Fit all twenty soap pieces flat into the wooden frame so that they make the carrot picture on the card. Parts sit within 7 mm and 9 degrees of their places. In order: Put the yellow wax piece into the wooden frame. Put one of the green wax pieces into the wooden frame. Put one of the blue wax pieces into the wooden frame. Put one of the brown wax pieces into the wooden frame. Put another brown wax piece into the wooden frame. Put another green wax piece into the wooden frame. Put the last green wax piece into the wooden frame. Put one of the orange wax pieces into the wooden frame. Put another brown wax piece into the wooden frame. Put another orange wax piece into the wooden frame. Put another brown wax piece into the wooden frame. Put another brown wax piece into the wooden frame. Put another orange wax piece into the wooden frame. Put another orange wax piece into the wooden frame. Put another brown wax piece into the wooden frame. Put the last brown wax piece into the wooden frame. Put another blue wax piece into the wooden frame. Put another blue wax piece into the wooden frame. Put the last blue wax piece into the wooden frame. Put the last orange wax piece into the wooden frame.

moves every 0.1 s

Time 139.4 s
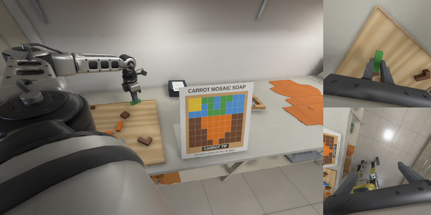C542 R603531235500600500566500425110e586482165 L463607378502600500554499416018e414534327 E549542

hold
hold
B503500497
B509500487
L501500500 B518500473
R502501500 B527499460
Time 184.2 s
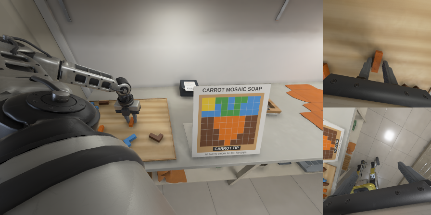C542 R603532235500600500566500425110e586482165 L460622354502600500600498492030e408527321 E549542

hold
hold
hold
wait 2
L500486500500499500500
L500473503500496500500
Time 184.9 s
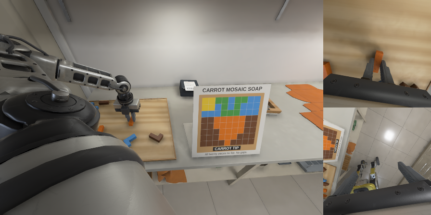C542 R603532235500600500566500425110e586482165 L460618354502600500600498493018e408527320 E549542

L501470516500485500500
L503474530499474500500
L505483539499468500500
L505491541499467500500
L504496537500473500500
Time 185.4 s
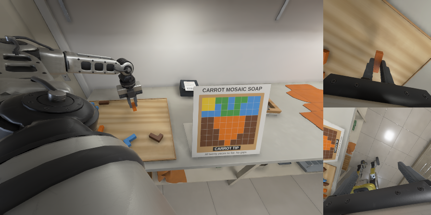C542 R603532235500600500566500425110e586482165 L462608369502600499593499538018e410529323 E549542

L503498530500481500500
L502499517500490500500
L501499506
L500500501501500500500
hold
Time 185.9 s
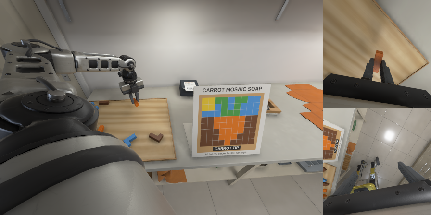C542 R603532235500600500566500425110e586482165 L463607378502600500584498554018e414532327 E549542

hold
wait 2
B502500497
B508500488
B516500476
L502500501 B524499463
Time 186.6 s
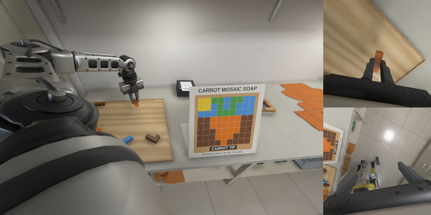C542 R603531235500600500566500425110e586482165 L463607378502600500584498554018e415532327 E549542

R502501500 B532498452
L502500500 B538498442
L502500500 B543498435
B547497429
L501500500 B550497425
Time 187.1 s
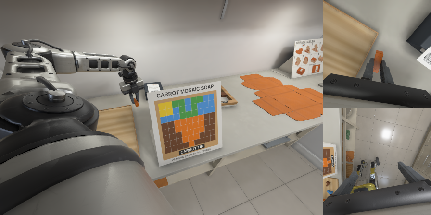C542 R603531235500600500566500425110e586483165 L463608378502600500584498554018e415532327 E549542

R501500499 B550496423
B549496424
B547497428
B544497433
B539498440
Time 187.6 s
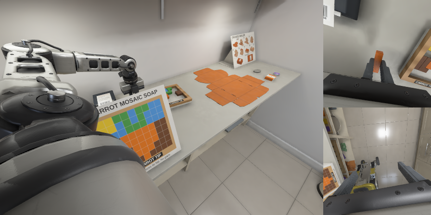C542 R603531235500600500566500425110e586483164 L463608377502600500584499554018e414532327 E549542

B533498449
B526499460
L498499500 B519499471
R499500500 B511500484
R499500501 L497500499
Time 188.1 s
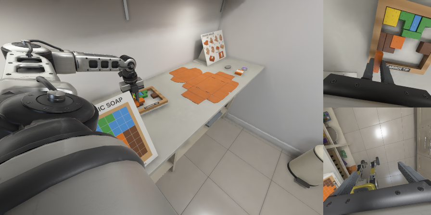C542 R603532235500600500566500425110e586483164 L463607378502600500584499554018e414532327 E549542

L498500499
hold
R500500500
hold
hold
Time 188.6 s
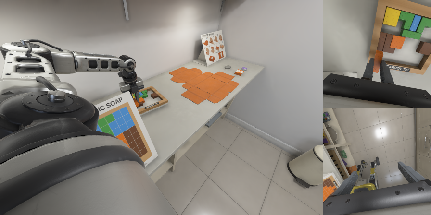C542 R603532235500600500566500425110e586482165 L463608378502600500584498554018e414532327 E549542

hold
L509500512
L518500524
L524500533500499500500
L525500536
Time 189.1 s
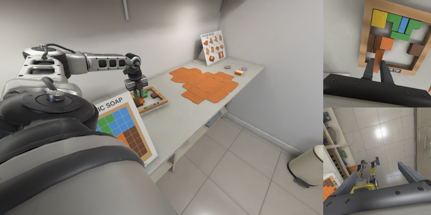C542 R603532235500600500566500425110e586482165 L469607386502600500584498554018e422537333 E549542

L525500534
L522501530501499500500
L519503526
L516504522
L511506516
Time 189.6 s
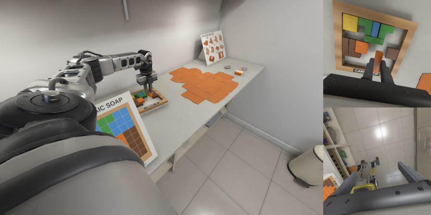C542 R603532235500600500566500425110e586482165 L480609402502600500583498555018e440544342 E549542

L507508511
L503510505
L502509502
L500505500
hold
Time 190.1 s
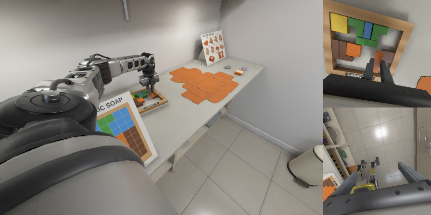C542 R603532235500600500566500425110e586482165 L482613405502600500583498555018e445546343 E549542

hold
L500500500
hold
L500503500
L500505500500499500500
L500506500
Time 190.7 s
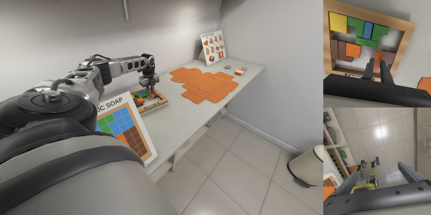C542 R603532235500600500566500425110e586482165 L482614405502600500583498556018e445547343 E549542

L500506500
L500505500
L500505500
L500505500
L500505500
